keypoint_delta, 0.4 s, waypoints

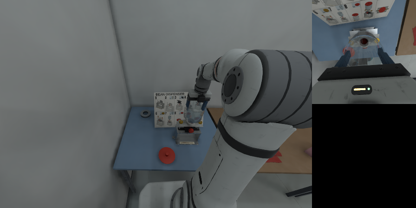R 236 416 474, 0 100 0, 100 0 -2, 84. Base. Camera 728, 0 63 78, 100 0 0

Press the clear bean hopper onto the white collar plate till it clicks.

R500514500486500499514500498 B500500500
